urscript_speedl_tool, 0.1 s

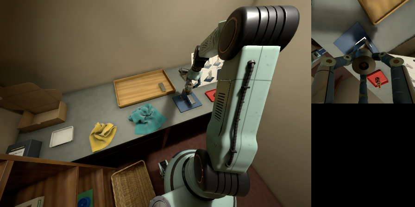R 250 563 536, 0 100 0, 72 0 70, 46, tips 0 -30 146, 28 16 146, -27 16 146. Base. Head -18 56. Camera 1544, 0 83 56, 100 0 0

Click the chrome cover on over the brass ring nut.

speedl(in_tool([0.003, 0.003, 0.071, 0.00, 0.00, 0.00]), a=5)
rq_move(198)
set_thumb([0.000, 0.000, 0.000])
set_index([0.000, 0.000, 0.000])
set_middle([0.000, 0.000, 0.000])
set_base([0.000, 0.000, 0.00])
set_head([0.00, 0.00])
